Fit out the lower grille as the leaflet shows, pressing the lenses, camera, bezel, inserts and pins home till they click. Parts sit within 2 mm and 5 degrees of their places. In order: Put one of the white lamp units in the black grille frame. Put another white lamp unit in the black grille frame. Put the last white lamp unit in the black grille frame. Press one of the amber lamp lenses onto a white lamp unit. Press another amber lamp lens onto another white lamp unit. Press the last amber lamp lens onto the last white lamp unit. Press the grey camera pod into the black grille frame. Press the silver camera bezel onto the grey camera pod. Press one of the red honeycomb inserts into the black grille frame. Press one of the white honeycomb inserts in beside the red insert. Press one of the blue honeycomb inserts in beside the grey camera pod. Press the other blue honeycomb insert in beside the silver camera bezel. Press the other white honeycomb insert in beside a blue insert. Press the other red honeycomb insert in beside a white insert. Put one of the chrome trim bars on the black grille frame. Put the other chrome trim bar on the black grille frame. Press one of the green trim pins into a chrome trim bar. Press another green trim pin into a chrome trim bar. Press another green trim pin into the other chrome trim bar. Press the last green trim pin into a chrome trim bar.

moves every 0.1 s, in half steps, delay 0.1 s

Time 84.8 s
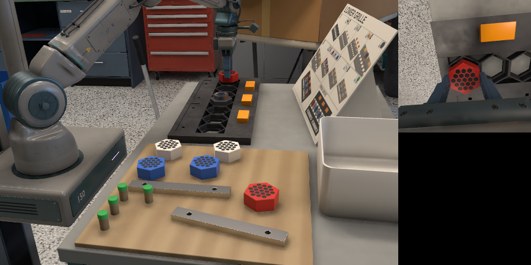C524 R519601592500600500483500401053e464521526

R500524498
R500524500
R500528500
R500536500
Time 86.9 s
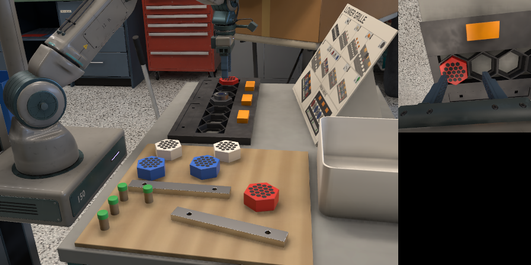C524 R517597584500600500482500402065e462513519

R463494397
R465496395
R465498395498502500500
R463498395498504502500
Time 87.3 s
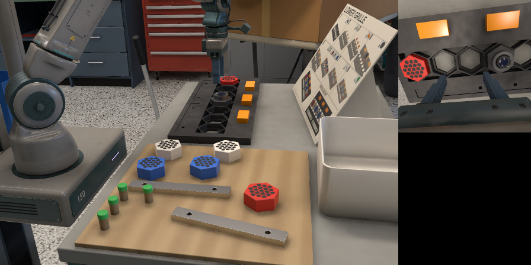C524 R509595562501600500480501402068e453499505

R463498397500504502500
R465496397
R465496397500502500500
R463498395498504500500
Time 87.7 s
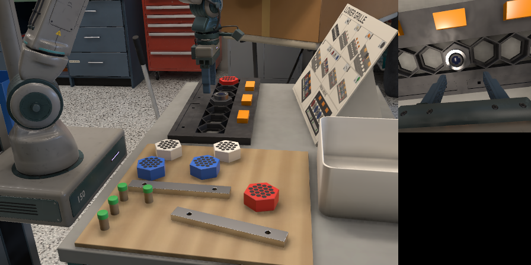C524 R502595540500600501478501402068e443490493

R463498395
R465498397500502502500
R465498397500502502500
R465498397500504500500
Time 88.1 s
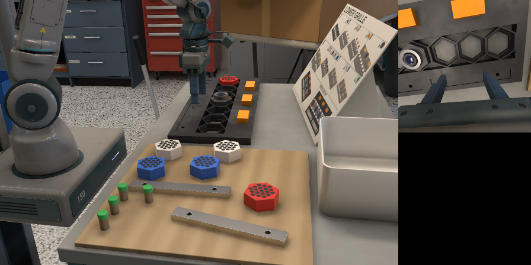C524 R495595520501600500477500403068e432484484

R463496395
R463496395498502500500
R465498395498502500500
R465500397498504502500
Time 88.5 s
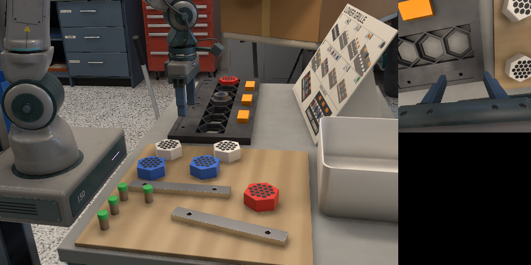C524 R487594495501600500475501403068e420481479

R463500399
R466504402500502500500
R474512421500502500500
R483524452
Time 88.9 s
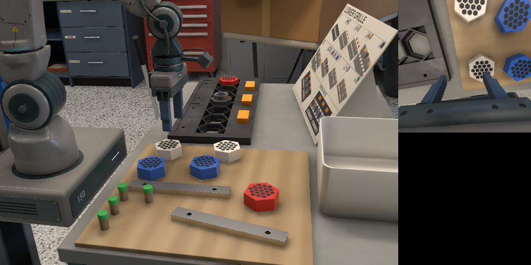C524 R480595474500600501473501404068e412480476

R492524479
R497512492498500500500
R500502498
hold
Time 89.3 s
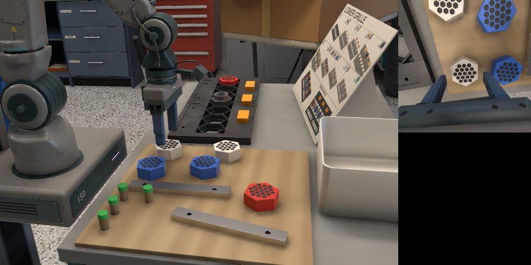C524 R478598467500600500472500404068e413480475

hold
R500512500
R500526500
R500530500
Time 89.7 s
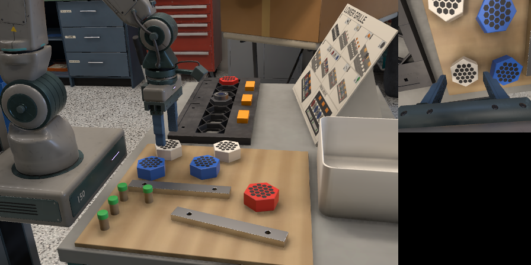C524 R478599467500600500472500404068e414481475

R500526500
R500516500
R500508500
hold
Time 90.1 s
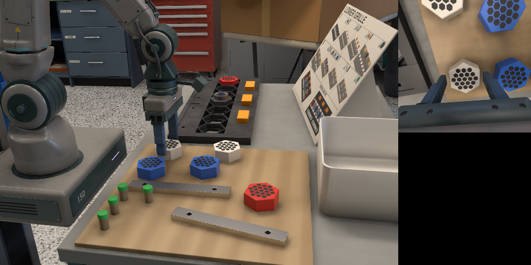C524 R478605467500600500472500404068e419481474

hold
R500500500500500500460
R500500500500500500460
R500500500500500500460
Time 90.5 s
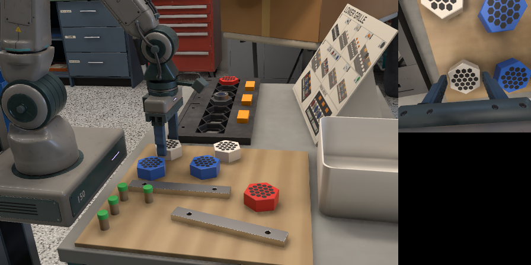C524 R478605467500600500472500404054e419481474

R500502498500500500490
R500500498500500500490
R500500500500500500490
hold
hold
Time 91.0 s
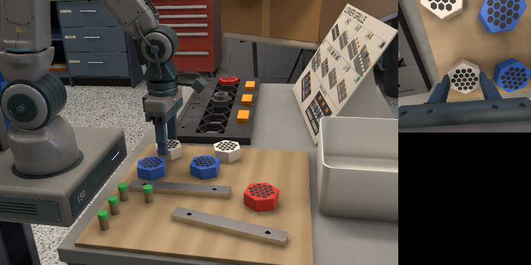C524 R478605467500600500472500404053e419481474

hold
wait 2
R500474502500504500500
R504448511500510500500
R515436538500518500500
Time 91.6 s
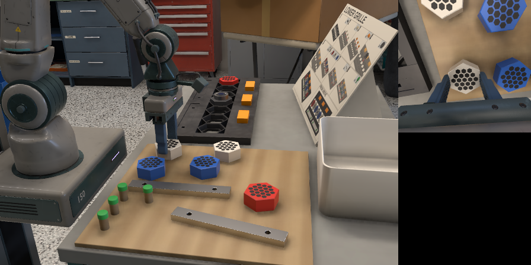C524 R478603467500600500471500404053e418481474

R526442566500522500500
R534462589500524500500
R537484601500524500500
R539498605502524500500
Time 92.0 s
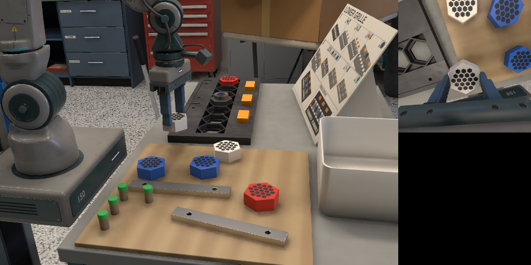C524 R482592480500600500457500410053e412480476

R539500605502524500500
R539500603502524500500
R539500603500524500500
R539500605500524500500
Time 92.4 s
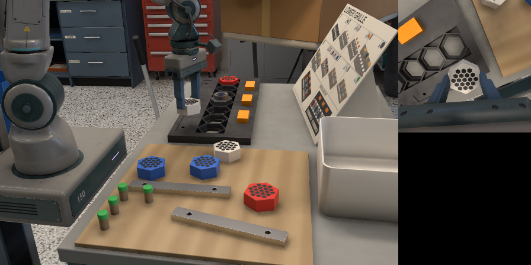C524 R490591502500600500442500419053e422482480

R539500605500524498500
R539500603502524498500
R537500603502524500500
R537500603500522500500
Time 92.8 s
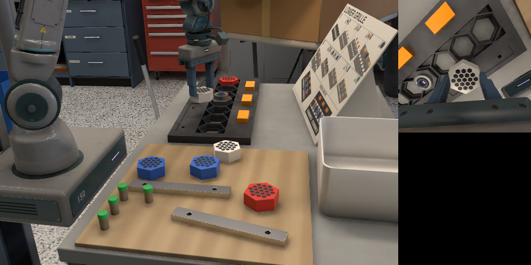C524 R498591524500600500429500430053e434485486

R539502605500522500500
R539502605502524500500
R539500603502524498500
R539500603500524498500
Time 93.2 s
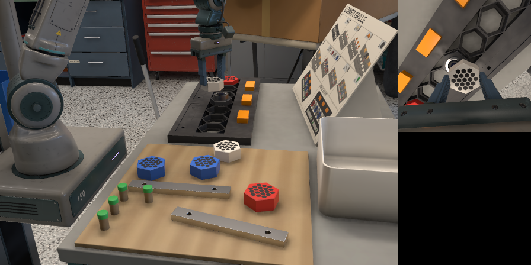C524 R506591546499600500418499443053e446492497

R537502603500524498500
R536510599500522500500
R532518588502520500500
R522528557502514498500
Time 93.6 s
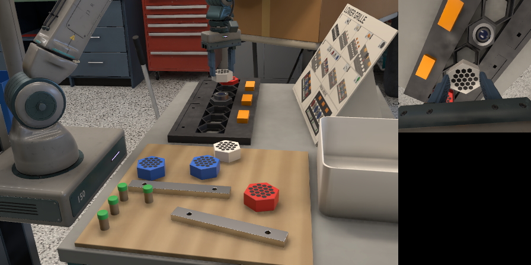C524 R514592568500600499409499458053e455503511

R509532527502508498500
R501520508
R500506502500502500500
hold
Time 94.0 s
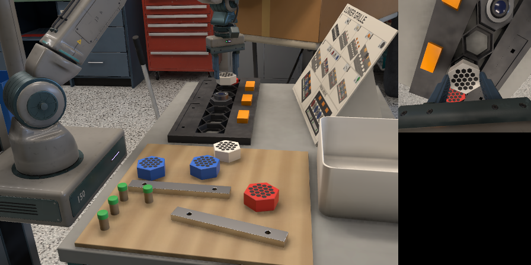C524 R517598576500600500406500465053e459509517

hold
R500514498
R499526496
R499530496
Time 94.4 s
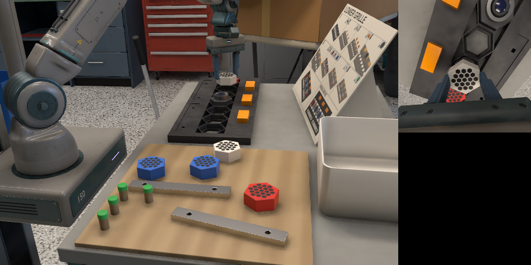C524 R517598576500600500406500466053e459509518

R500526498
R500524500
R500524500
R500528498
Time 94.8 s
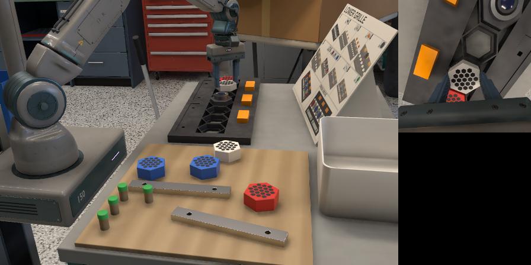C524 R517604576500600500406500466053e460511518

R500534498
R500536498
R500532500
R500516500
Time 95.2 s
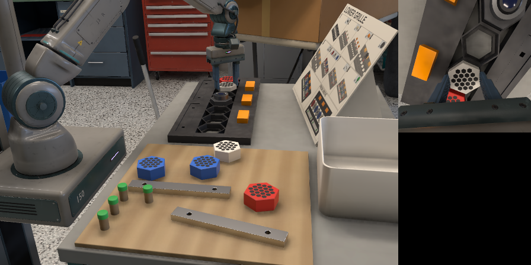C524 R517605576500600501406501466053e461511519

R500500500
R500496500
hold
hold
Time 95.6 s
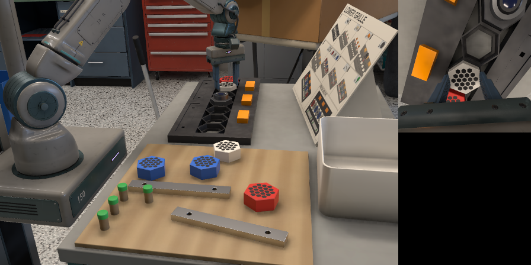C524 R517605576500600500406500466053e460511518

R500496500498500500512
hold
hold
R500500498500500500500
R499488494
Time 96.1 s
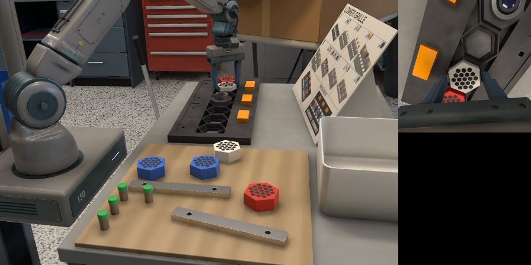C524 R517605576500600500406500466065e460511519

R498464486500498500500
R493452461500494500500
R489460427500492500500
R486474399500490502503
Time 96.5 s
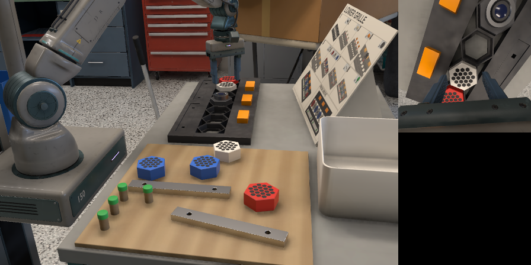C524 R516599572501600500407500464065e458507515

R484488391500490502500e475454429
R484496389500490500500e476458433
R484498389500490500500
R484498389498490500500
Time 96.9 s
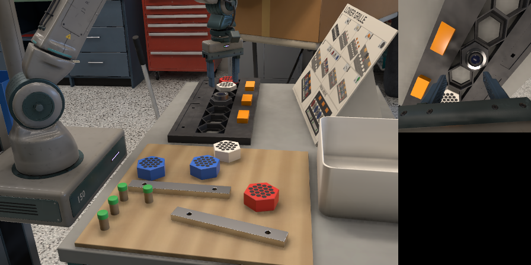C524 R513596550500600500410501457068e452497501

R484498391498490500500
R482498391500490502500
R482496389500490502500
R484498389500490500500
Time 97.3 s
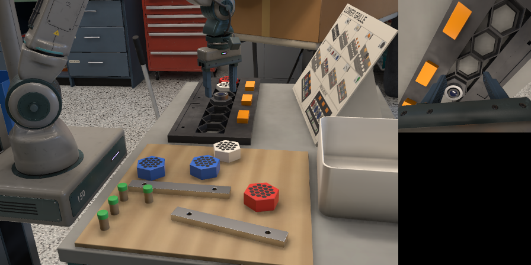C524 R510595527500600500413501450068e445490490

R484498391498490500500
R484498389498490500500
R484498389500490500500
R482498389500490500500
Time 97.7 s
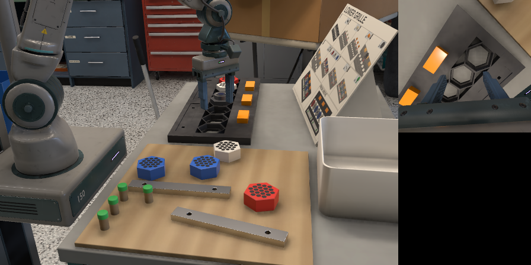C524 R507595504500600500417500444068e438486481

R482498391498490502500
R484498391498488502500
R484498391500488500500
R484498389500490500500
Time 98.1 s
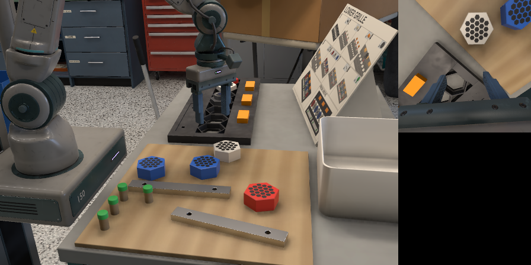C524 R503595481500600500422500438068e433484475

R484498389498490500500
R485500393498490500500
R483504397500490500500
R487512419500492500500
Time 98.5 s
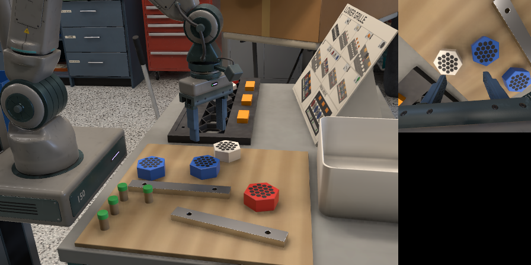C524 R500594457500600500427500432068e431484470

R493524448
R498524476498498500500
R499512492
hold
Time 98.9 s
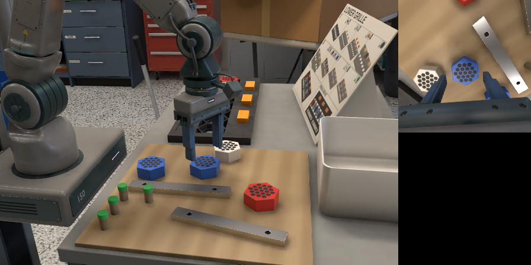C524 R499598445500600500430500429068e433485466

hold
hold
R500514500
R500526500502500498500
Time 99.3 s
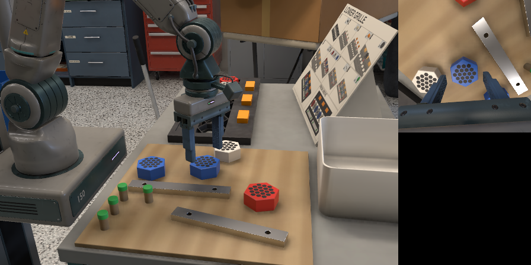C524 R499598445500600500430500429068e433485466

R500530500
R498526500
R500516500
R500508500
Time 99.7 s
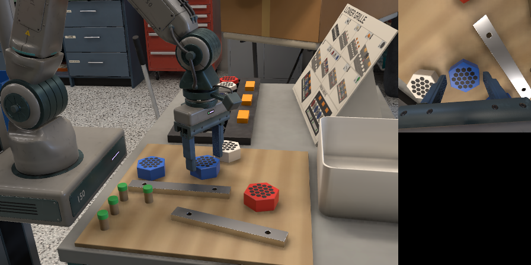C524 R499603445501600501430501429068e436486465

hold
hold
R500500500500498500460
R500500500500500500460
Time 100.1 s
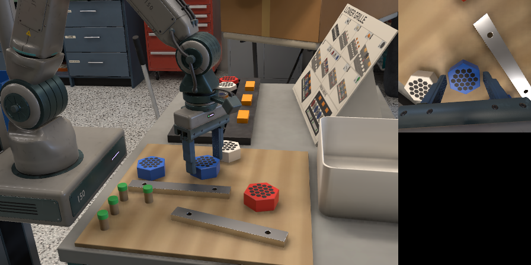C524 R498605445501600501430501429068e437486465

R500500500500500500460
R500500500500500500490
R500500500500500500490
R500500500500500500490
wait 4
R501474504500502500500
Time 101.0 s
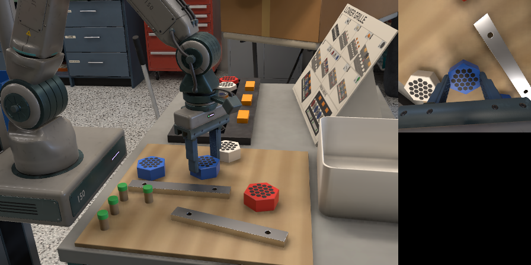C524 R498605445501600500430501429053e437486465

R502446512500506500500
R506436542500508500500
R511444573500510500500
R516464597500510502500
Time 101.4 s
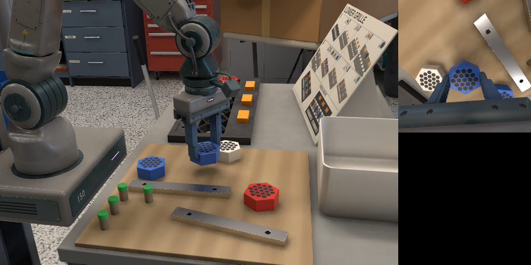C524 R499596449501600500428501431053e432484468

R515482607500512502500
R516496609500512500500
R516500611502510500500
R516500609502510500500
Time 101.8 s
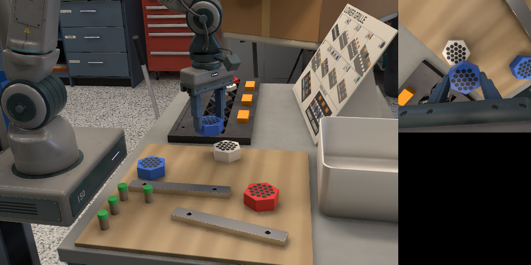C524 R502591470500600500422500437053e429483473

R518502609500512500500
R516500611500512500500
R516500611502512500500
R516500609502510500500
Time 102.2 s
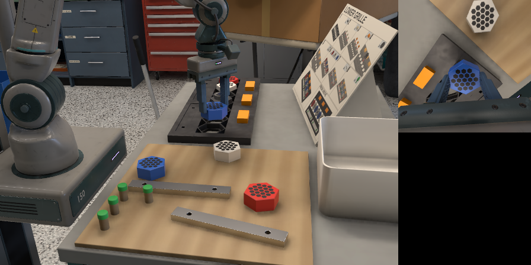C524 R505591494500600500417500444053e433484479

R516500609500510500500
R516500611500512500500
R516500611500512500500
R516500609500510500500
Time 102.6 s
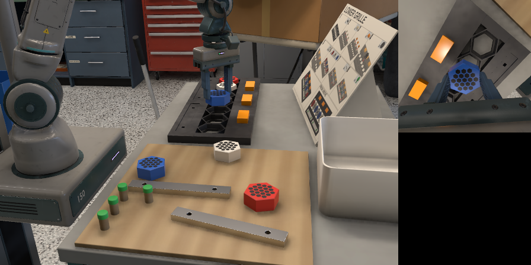C524 R508591517500600500413500451053e440487486

R516500609500510500500
R516500609502512500500
R516502609502512500500
R515508605500510498500e537536548
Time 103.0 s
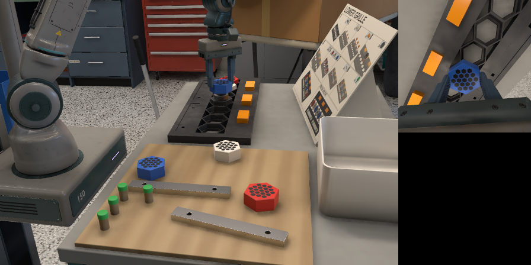C524 R511591540499600500409499458053e448492496

R513518593500510498500
R509528561
R505532530502504500500
R501522508
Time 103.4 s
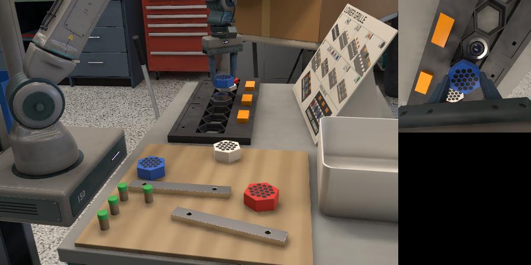C524 R513595559500600499406500465053e454500505

hold
R500500500
hold
R500502500
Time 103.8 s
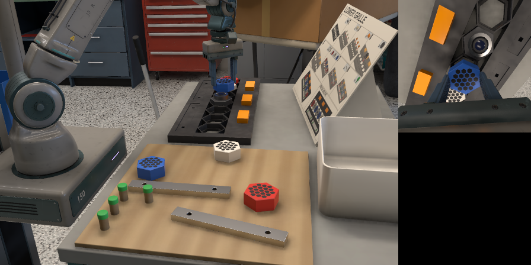C524 R514598560500600500406500466053e456501506

R500512498500500498500
R498522498
R498528498
R500526500
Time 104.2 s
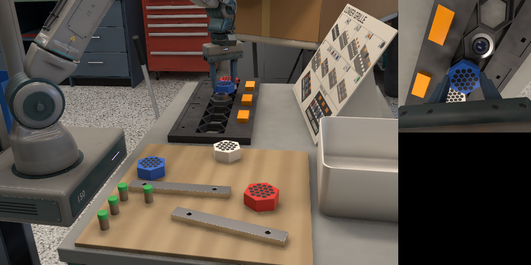C524 R514600560501600500406501466053e456501507

R500524500
R500524500
R500526498
R500530500
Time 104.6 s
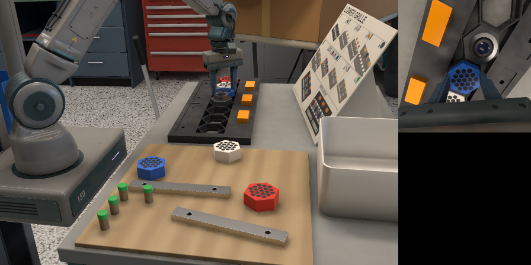C524 R514605560501600500406501466053e458503508

R500530500
R500528500
R500514500
R500498500
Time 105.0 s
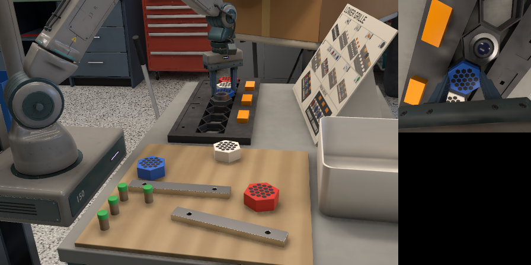C524 R514606560501600500406501466053e458503508

R500494500
R500494500500500498500
hold
hold
R500494500500500498512
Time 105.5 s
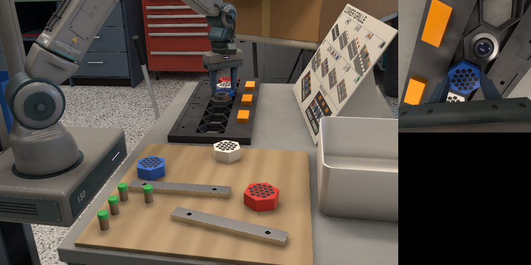C524 R514606560501600500406501466053e457503508

hold
hold
hold
R499488494
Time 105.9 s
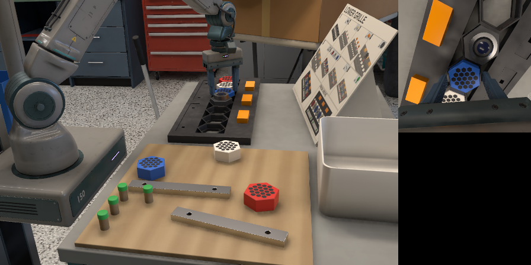C524 R514605560501600500406501466065e457503508

R496464487
R485452464500502500500
R471462432500506502500
R463476405500508502503
